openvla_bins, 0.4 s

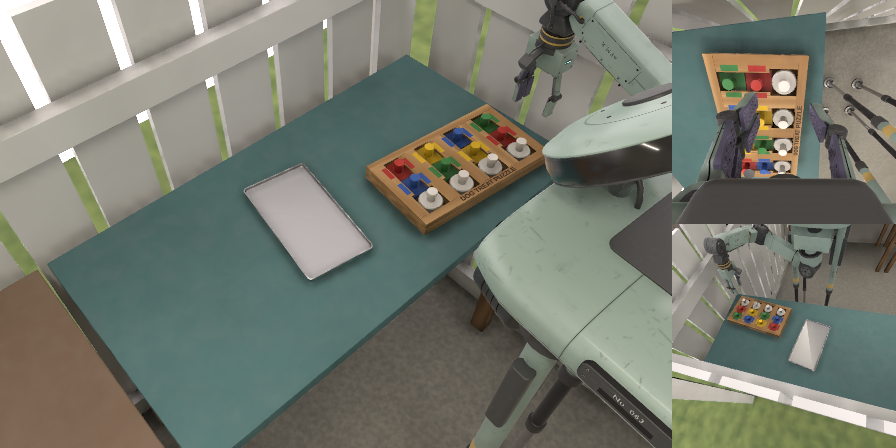R 423 -263 1258, 0 62 78, 59 63 -51, 60. Base. Camera 996, 0 -63 -78

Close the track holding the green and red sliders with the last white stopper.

done
